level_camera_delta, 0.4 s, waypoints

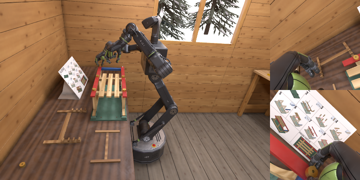R -314 609 1593, -1 100 -2, -98 -1 -21, 18, tips 14 29 125, 25 62 126, 6 63 125, -10 43 56, -22 41 51. L -112 351 996, -1 100 -1, 96 1 27, 33, tips 16 -23 124, 24 -71 126, 7 -71 125, -10 -40 66, -21 -39 60. Base. Camera 831, 4 48 87, 100 -7 0

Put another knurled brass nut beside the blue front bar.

R500499500502588500485t502515496i498491497m500495499r500500500l501499501 L500500499500500500501t500500501i500500500m500499501r500500499l500500500 B500500500
